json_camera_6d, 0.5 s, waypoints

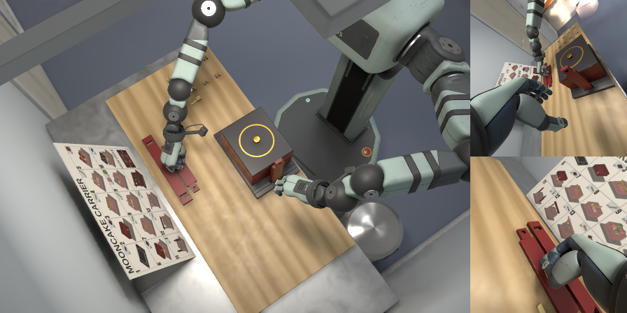R -168 32 1391, 25 44 86, -52 81 -27, 0, tips 18 37 68, 15 38 104, 5 36 63, -8 33 56. L 155 91 1140, 3 34 94, 87 45 -19, 52, tips 12 -7 105, 18 -71 106, 3 -72 105, -11 -72 102. Base. Camera 1351, -3 -33 -94
{"right": {"position": [-0.168, 0.032, 1.391], "rotation": [0.816, 0.384, -0.432, -0.522, 0.810, -0.268], "gripper": 0.000, "thumb": [0.018, 0.037, 0.068], "index": [0.015, 0.038, 0.104], "middle": [0.005, 0.036, 0.063], "ring": [-0.008, 0.033, 0.056]}, "left": {"position": [0.155, 0.091, 1.140], "rotation": [0.487, -0.827, 0.283, 0.873, 0.450, -0.189], "gripper": 0.052, "thumb": [0.012, -0.007, 0.105], "index": [0.018, -0.071, 0.106], "middle": [0.003, -0.072, 0.105], "ring": [-0.011, -0.072, 0.102]}, "base": [0.000, 0.000, 0.000]}

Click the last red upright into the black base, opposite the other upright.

{"right": {"position": [-0.130, 0.061, 1.382], "rotation": [0.817, 0.383, -0.431, -0.521, 0.811, -0.266], "gripper": 0.000, "thumb": [0.018, 0.038, 0.068], "index": [0.014, 0.041, 0.105], "middle": [0.005, 0.036, 0.063], "ring": [-0.009, 0.033, 0.057]}, "left": {"position": [0.155, 0.092, 1.140], "rotation": [0.487, -0.827, 0.282, 0.873, 0.450, -0.189], "gripper": 0.052, "thumb": [0.012, -0.006, 0.105], "index": [0.018, -0.072, 0.106], "middle": [0.003, -0.071, 0.105], "ring": [-0.010, -0.072, 0.102]}, "base": [0.000, 0.000, 0.000]}
